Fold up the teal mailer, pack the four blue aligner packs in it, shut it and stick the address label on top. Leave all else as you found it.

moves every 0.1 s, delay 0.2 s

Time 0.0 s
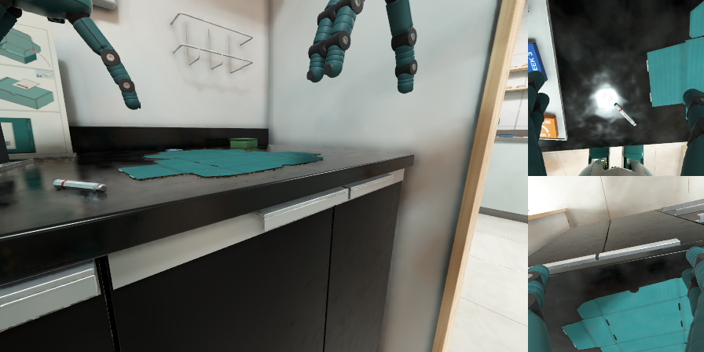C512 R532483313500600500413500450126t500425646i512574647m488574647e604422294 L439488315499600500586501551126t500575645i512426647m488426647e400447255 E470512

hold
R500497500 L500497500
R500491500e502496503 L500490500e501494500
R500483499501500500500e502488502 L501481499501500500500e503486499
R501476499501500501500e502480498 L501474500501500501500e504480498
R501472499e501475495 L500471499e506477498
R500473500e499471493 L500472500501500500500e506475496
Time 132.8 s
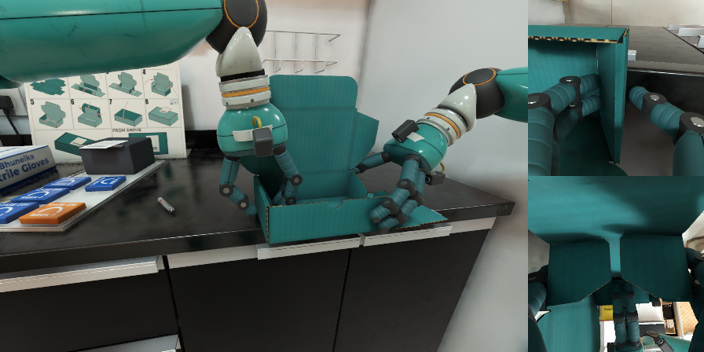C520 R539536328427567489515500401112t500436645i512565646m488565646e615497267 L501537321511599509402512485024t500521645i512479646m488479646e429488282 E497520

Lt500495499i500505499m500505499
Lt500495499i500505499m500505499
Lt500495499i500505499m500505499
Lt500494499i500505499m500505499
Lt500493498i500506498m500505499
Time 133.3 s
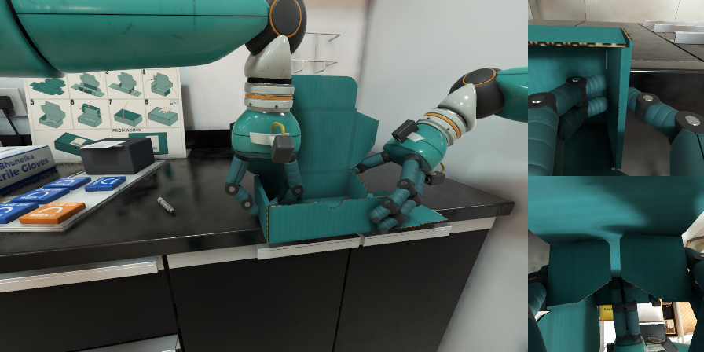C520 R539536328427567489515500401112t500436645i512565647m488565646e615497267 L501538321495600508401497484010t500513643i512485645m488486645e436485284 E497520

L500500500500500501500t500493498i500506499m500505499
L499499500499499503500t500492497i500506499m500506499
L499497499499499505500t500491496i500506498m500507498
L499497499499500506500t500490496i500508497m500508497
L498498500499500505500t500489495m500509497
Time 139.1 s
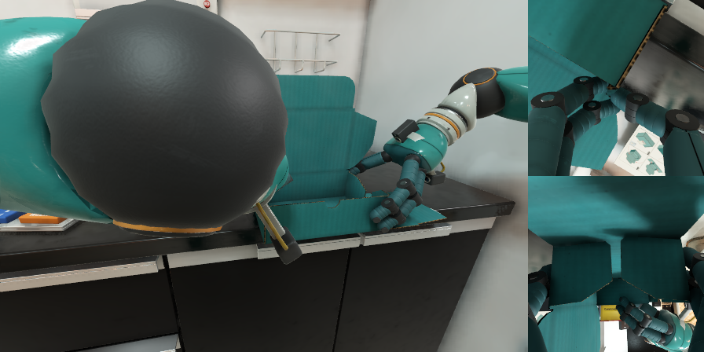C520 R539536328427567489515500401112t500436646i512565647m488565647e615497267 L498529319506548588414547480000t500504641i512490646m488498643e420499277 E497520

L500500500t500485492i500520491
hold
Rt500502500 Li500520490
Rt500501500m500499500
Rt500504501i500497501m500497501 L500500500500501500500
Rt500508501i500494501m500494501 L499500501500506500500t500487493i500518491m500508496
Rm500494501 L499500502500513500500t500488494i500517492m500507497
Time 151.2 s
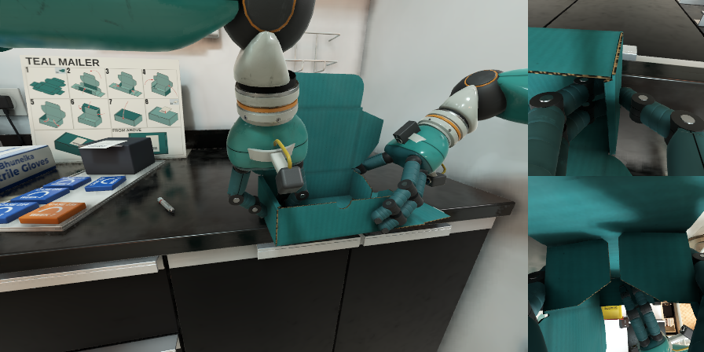C520 R539536328426566489515499401111t500437646i512565647m488566647e615497267 L503537317502594535402509482000t500509642i512492644m488492643e428479284 E497520

hold
L500499500500500501500m500520489
L500500500
hold
Rt500503500m500496501
Rt500501500i500499500m500499500 L500502500
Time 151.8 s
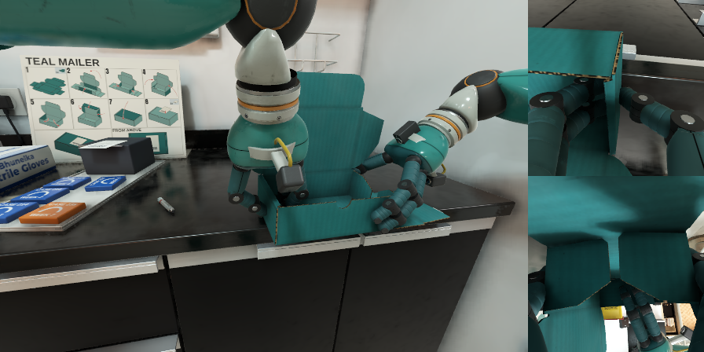C520 R539536328426566489515499401111t500437646i512565647m488566647e615497267 L503536317502594535402508482000t500509642i512492644m488492643e428479284 E497520

Rt500499500i500501500m500501500 L500503500t500479489i500516493m500521488
Rt500498500i500502500m500502500 L500504500
Rt500497500i500504500m500503500 L499503500
Rt500496500i500505500m500504500 L499503500
R502499501t500492500i500507499m500508499
R512492503500498496500t500491500m500506499
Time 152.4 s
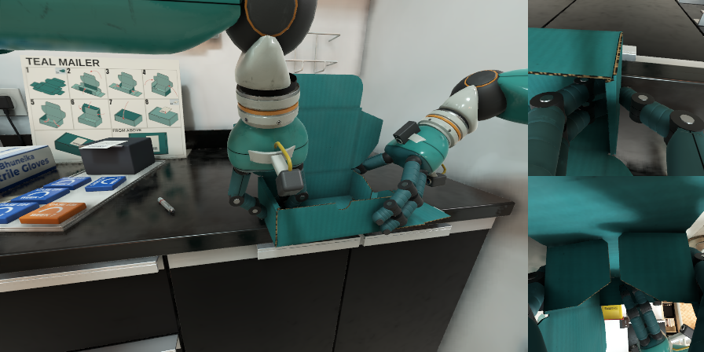C520 R539536328426567489514500401118t500434645i512568647m488569646e615497267 L503537317502593535402508482000t500509643i512492644m488492643e428480284 E497520

R522483504501496493500t500495500i500501500m500500501
R524478504499500490500m500498501 Lm500522487
R521478502496505488500t500503500i500497500
R515480499493510488500t500503501i500498501m500497501
R509483497492513490500t500510503i500493502m500491503
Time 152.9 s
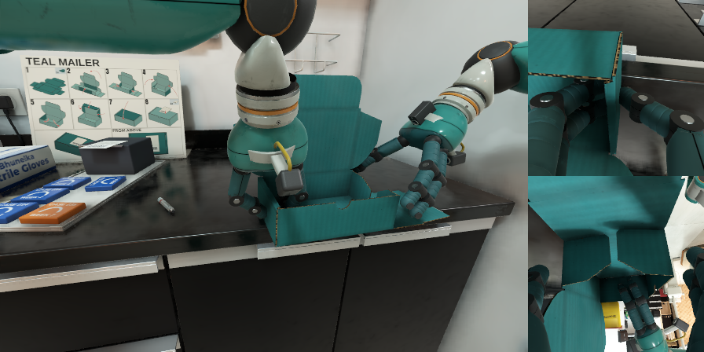C520 R548529329435575488515496401126t500425645i512573647m488574646e617491268 L503537317502594535402508482000t500509643i512492644m488492643e428480284 E497520

R506485497492514491500t500503501i500499501m500497501
R506486497492514491500t500510502i500491502m500492502e504481499
R504486496492514491500t500498498i500500499m500500499
R502487496492515492500t500499498i500499498m500499498 Lt500480489i500515493m500522485
R500490496492516493500t500499498i500500498m500500498
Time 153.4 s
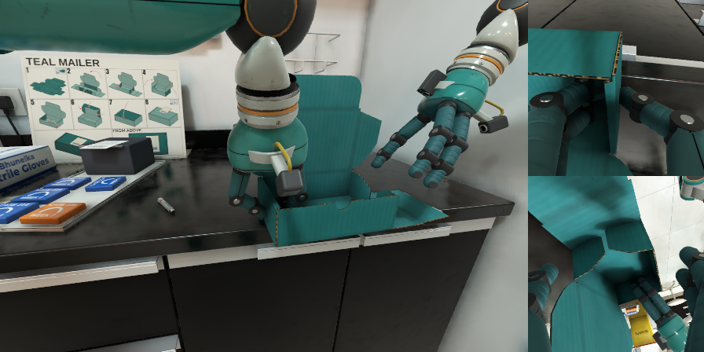C520 R553521328447584490489482402114t500435648i512566649m488566648e620481268 L503537317502594535402508482000t500509643i512492644m488492643e428480284 E497520

R499489497493516494500t500503499i500498499m500498499
R496491498494515496500t500504500i500496500m500496500
R493493498494515497500t500504500i500495500m500495500
R491494497495516498500m500495500
R489495497496516499500t500502500i500496500m500495500
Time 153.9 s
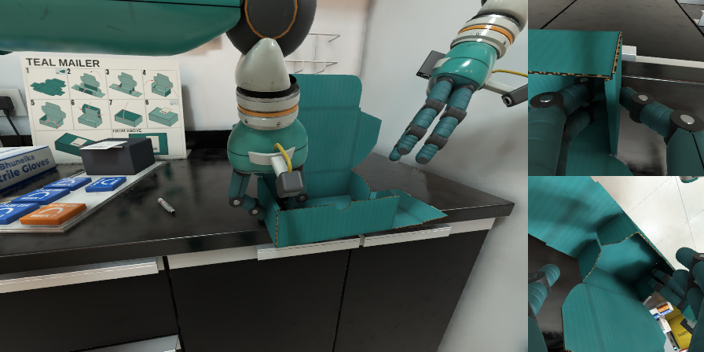C520 R552516326454588493459472413110t500436646i512563647m488563647e620475268 L503537317502594535402508482000t500509643i512492644m488493643e428480284 E497520

R489496497496515500500t500502500i500496500m500495500
R488496498496515501500t500506500i500495500m500495500
R487496498497516501500t500503500i500495500m500495500
R487497497497516500500t500506500i500495500m500495500e501493500
R488497498496515500500t500502500i500495500m500495500 Lt500480490i500515494m500523485
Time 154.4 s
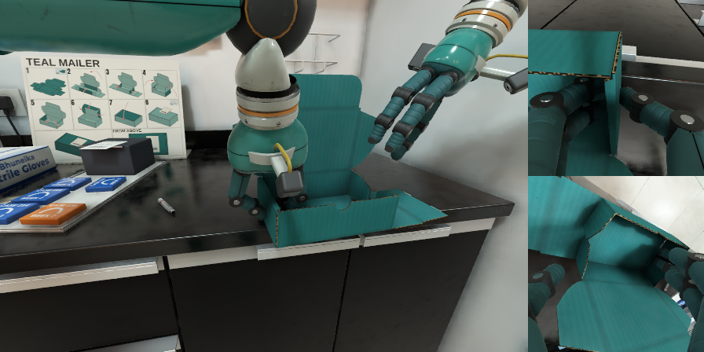C520 R546513324454589500436466432097t500442646i512556647m488556647e621474267 L503537317502594535402508482000t500509643i512492644m488493643e428480284 E497520

R487497499496514501500t500506500i500495500m500495500
R486498499496513501500i500495500m500495500
R486500500497512501500t500506500i500495500m500495500
R485502501497511502500t500502500i500495500m500495500
R484504502496510502500t500506500i500495500m500495500
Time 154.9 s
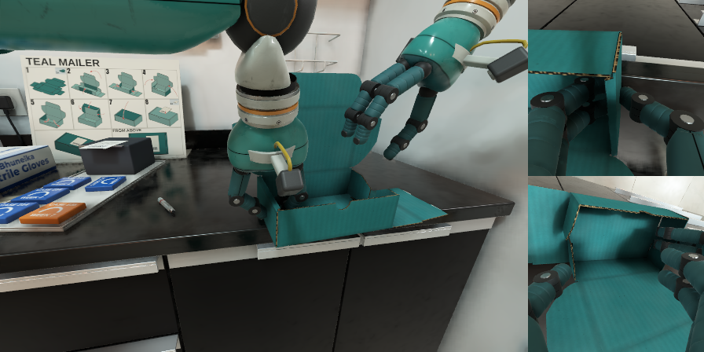C520 R539512323454588506420461454083t500448646i512549647m488549647e620471268 L503537317502594535402508482000t500509643i512492645m488493643e428480284 E497520

R482506503496509503500t500502500i500495500m500495500
R482507504497508503500t500506500i500495500m500495500
R482508504497508503500t500502500i500495500m500496500
R482507504497508503500t500506500i500495500m500495500
R482507504497507503500i500499500m500499500
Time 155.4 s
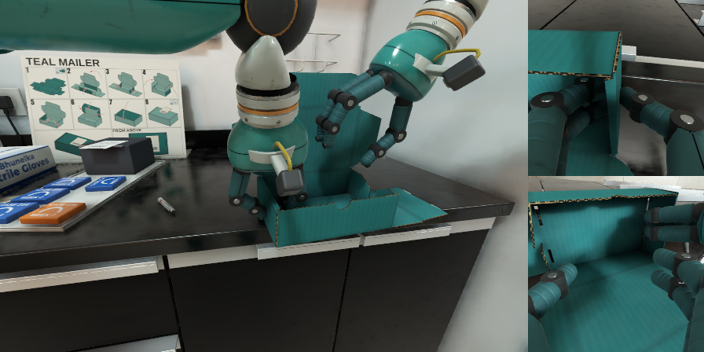C520 R530514324451587508415455471070t500454646i512542647m488541647e617474272 L503537317502594535402508482000t500509643i512492645m488493643e428480284 E497520

R482507504497507503500t500508499i500493499m500492499
R483508504498507503500t500502500i500497500m500497500 Li500514494m500524484
R483509504498506503500t500505500i500495500m500495500
R484511503498504502500t500505500i500495500m500496500e490504506
R484513503i500495500m500495500
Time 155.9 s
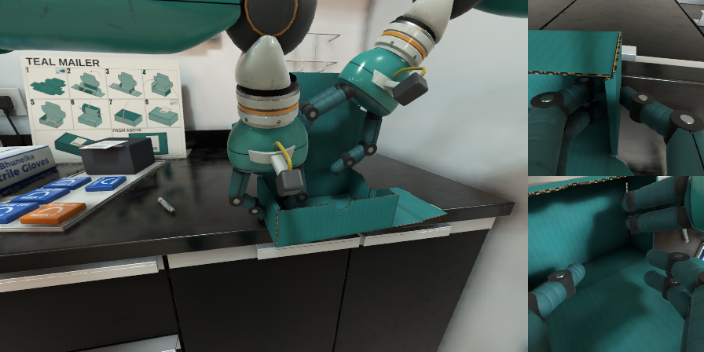C520 R520518326448584510415449485057t500461646i512536646m488535646e612477276 L503537317502594535402508482000t500509643i512492645m488493643e428480284 E497520

R483514503500501500500t500505500i500495500m500495500
R482517502t500505500i500496500m500496500
R483513501t500504499i500498500m500498500
R484510500t500511497i500492498m500492498
R490506499t500501500i500500501m500500501
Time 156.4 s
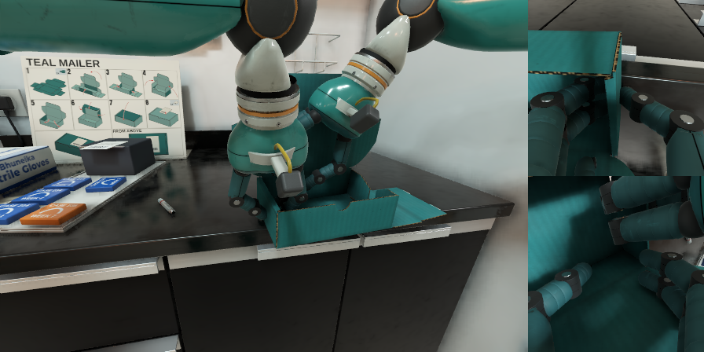C520 R511526327447584511415448488043t500469646i512529646m488529646e605481279 L503537317502594535402508482000t500509643i512492645m488493642e429480284 E497520

Rt500506499i500495499m500496499
Rt500497501i500502501m500503501
Ri500502501
Ri500503501
hold
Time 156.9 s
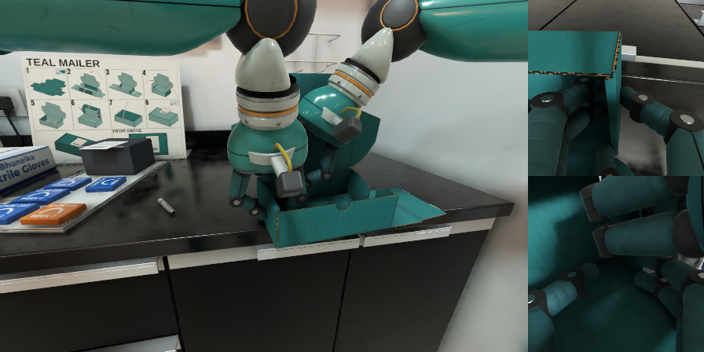C520 R508528327447584511415448488035t500474645i512526646m488526646e602483281 L503537317502594535402508482000t500510643i512492645m488493642e428480284 E497520

R499499501 Lt500481490m500524483
R498498500i500502500
R497497500i500502500
R497499500i500501500
R497501500i500499500
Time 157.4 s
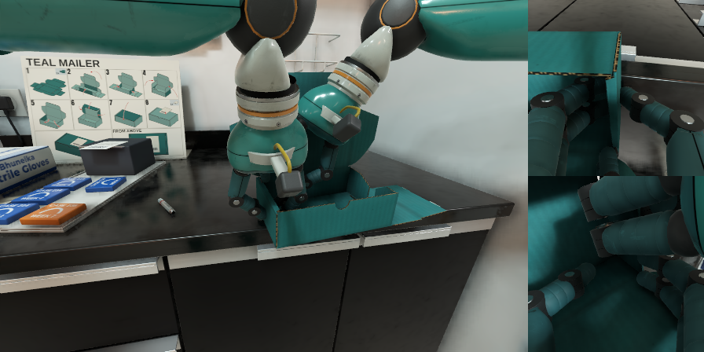C520 R507527327447584511415448488039t500472645i512528647m488528647e602483281 L503537317502594535402508482000t500510643i512492645m488493642e428480284 E497520

R499505500i500499500
R500507500
R501508500
R501506500
R501505500
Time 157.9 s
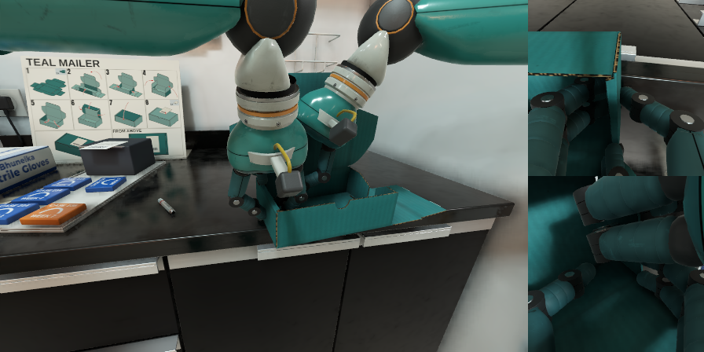C520 R506528327447584511416448488040t500472645i512529647m488528647e601484281 L503537317502594535402508482000t500510643i512492645m488493642e428480284 E497520

R500504500i500497500
Rm500499500
Ri500496500
R501504500
R502506500i500495500
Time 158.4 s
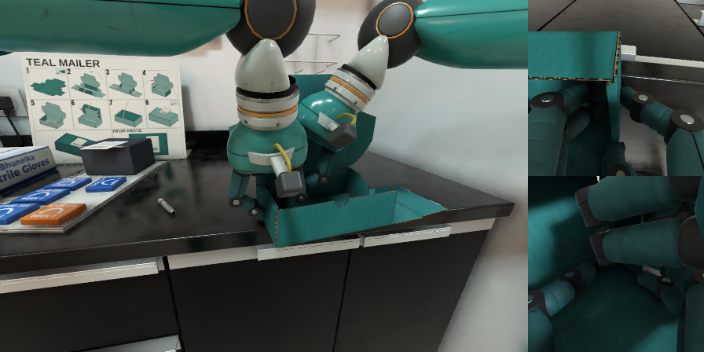C520 R506529327446584511416447488041t500472645i512531647m488529647e602484281 L503538318502594535402508482000t500510643i512492644m488493642e428480284 E497520

R504507500
R505508500i500494500
R504509500i500492499
hold
Ri500490499m500496500
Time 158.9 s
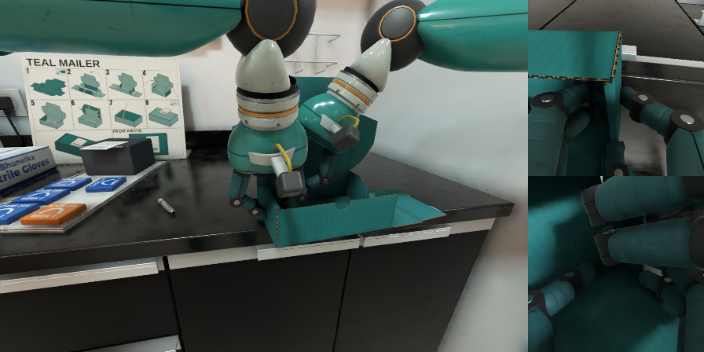C520 R507530327446583511416447488042t500472645i512532647m488530647e602485281 L503538318502594535402508482000t500510643i512492645m488493642e429480284 E497520

Ri500489498m500495499
Ri500488498
Ri500487498m500494499 Lt500486494i500509497m500521487
Ri500487498 Lt500492497i500505499m500515492
Ri500486498 L499504499t500494498i500502500m500511494
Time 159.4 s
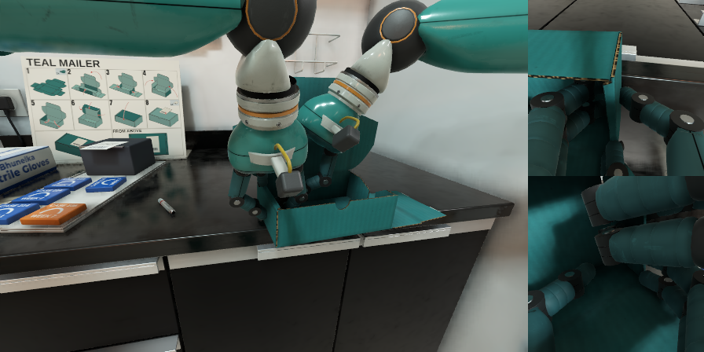C520 R507530327445583511417446488042t500472645i512532647m488530647e602485280 L503538318502594535402508482000t500509643i512492645m488493642e429480284 E497520

Rm500494499 Lt500496499i500501500m500509496
Ri500486498 Lt500497499i500501500m500507497
Ri500486498m500494499 L500503500t500498500i500501500m500506498
Ri500486499 Lt500499500m500505498
Rm500494500 Lt500497499i500502499m500506498
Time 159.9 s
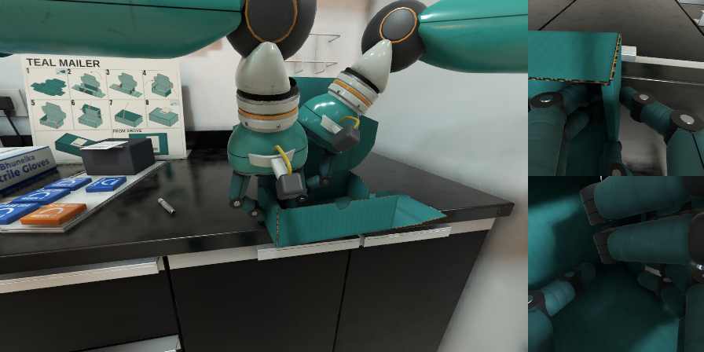C520 R507530327445583511417446488041t500472645i512530646m488529646e602485280 L503538318502593535402508482002t500510644i512490646m488491643e429480284 E497520

Ri500486498 Lt500497499
R503508500i500486498 Li500502500m500505499
hold
Rm500495499
hold
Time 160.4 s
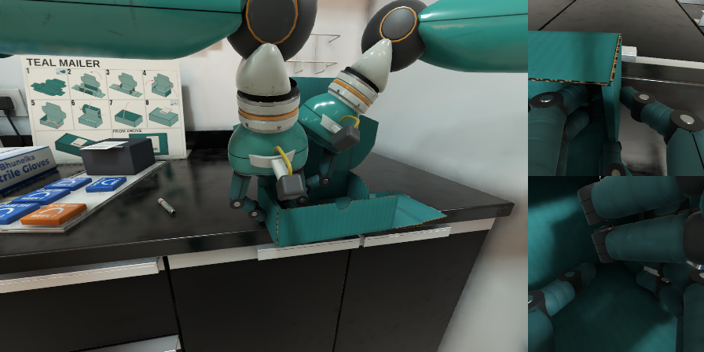C520 R507529327445583511417446488039t500472645i512528647m488527647e602485280 L503538318502593536402508482003t500511644i512490646m488491644e429480284 E497520

R503504500 Lt500491497i500507497m500511495
R504497500i500487497m500496499 Lt500483492i500514494m500517492
R511489501500498498500m500497499 Lt500482491i500515493m500518491
R521483501500496499500i500487497 Lt500482491m500519490
R530478500500495500500t500501501i500503501m500502501
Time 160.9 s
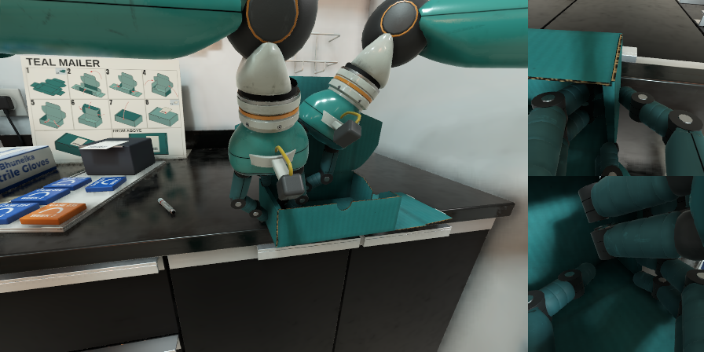C520 R508528327446583511416447488035t500472645i512524647m488524646e603484280 L503538317502593535402509483001t500509644i512491646m488491644e429480284 E497520

R537475499500495500500t500500501i500508502m500501501
R543478498498495501500t500502501m500501501
R547486497496494502500t500501500i500503501m500499500e525490481
R549492497496493504500t500503499i500499500m500498500e523493481 L500501500t500486493i500511495m500516492
R550492498496494504500i500501500m500499500 L501500500499499500500t500489496i500509497m500513494
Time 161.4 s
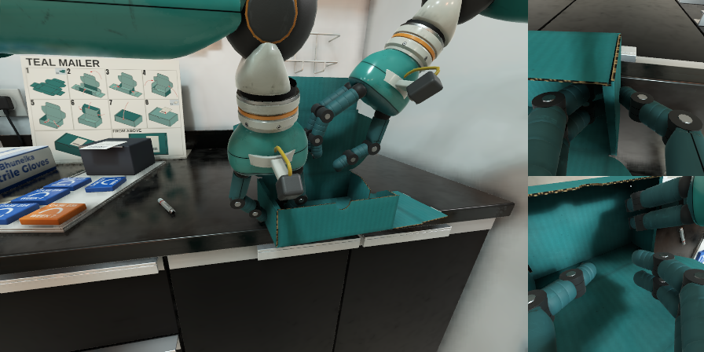C520 R527516327445583505418446481034t500473646i512523646m488525647e613478274 L503538317502593536402508482001t500509644i512491646m488492644e429480284 E497520

R536495499497496503500i500501500 L501499500t500495498i500504498m500507497
R516498499498498501500i500501500 L502498500499499499500t500499500i500501500m500501500
L501498500498499499500t500501500i500499500m500499500
L501497500t500499499i500501499m500501499
L502497500499499500500t500500499i500500499m500500499
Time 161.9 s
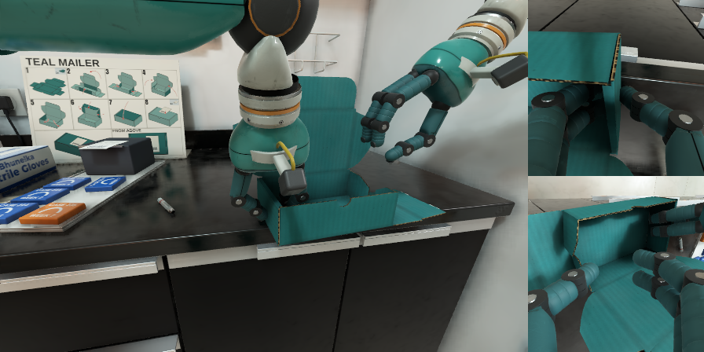C520 R545513326441580496422442477032t500475645i512524647m488524647e622476266 L503537317502594534402509481003t500511645i512490647m488491645e429480284 E497520

L502498500499499500500t500499499
L502498500499499500500t500508500i500490500m500491501
L501498500499499499500i500491500
L501498500498499499500t500511501i500489501m500487502
L501499500498499500500m500493501
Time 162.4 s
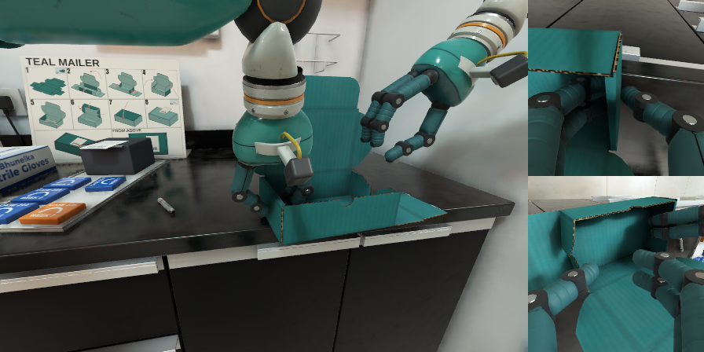C520 R545513326441581496422442477032t500475645i512524647m488524647e622476266 L504535317501595532403509479012t500515644i512485646m488486645e430479284 E497520

L502499500499499500500i500496500m500496501
hold
hold
hold
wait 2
R501501500
